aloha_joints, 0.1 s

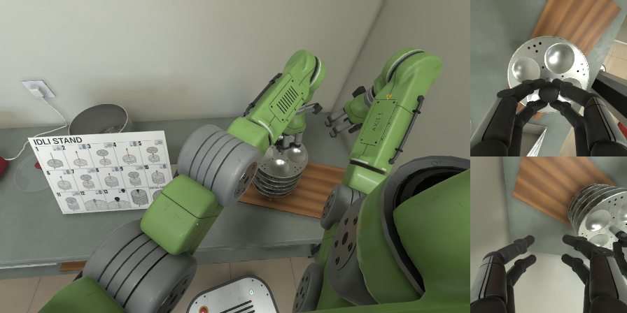R joints 46 -14 89 53 130 152 -11, 432 -484 289, 30 -1 -95, 2 100 0, 44, tips 18 -30 147, 18 30 146, -18 30 146, -18 -30 146. L joints -53 67 24 2 142 114 -167, 459 -307 249, 0 0 -100, -100 4 0, 8, tips 19 12 146, 18 -12 146, -18 -8 145, -18 9 145. Torso joints 760. Base. Camera 101 -26 796, 54 -18 -82, -32 -95 0
[-0.927, 1.171, 0.420, 0.038, 2.482, 1.994, -2.909, 0.07, 0.019, 0.012, 0.146, 0.018, -0.012, 0.146, -0.018, -0.008, 0.145, -0.018, 0.009, 0.145, 0.799, -0.249, 1.549, 0.928, 2.267, 2.650, -0.192, 0.35, 0.018, -0.030, 0.147, 0.018, 0.030, 0.146, -0.018, 0.030, 0.146, -0.018, -0.030, 0.146, 0.760, 0.000, 0.000, 0.000]

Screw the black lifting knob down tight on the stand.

[-0.927, 1.174, 0.408, 0.043, 2.484, 1.991, -2.902, 0.09, 0.019, 0.014, 0.146, 0.018, -0.014, 0.146, -0.018, -0.011, 0.146, -0.018, 0.011, 0.145, 0.799, -0.247, 1.548, 0.926, 2.267, 2.650, -0.192, 0.34, 0.018, -0.029, 0.147, 0.018, 0.029, 0.146, -0.018, 0.030, 0.146, -0.018, -0.029, 0.146, 0.760, 0.000, 0.000, 0.000]
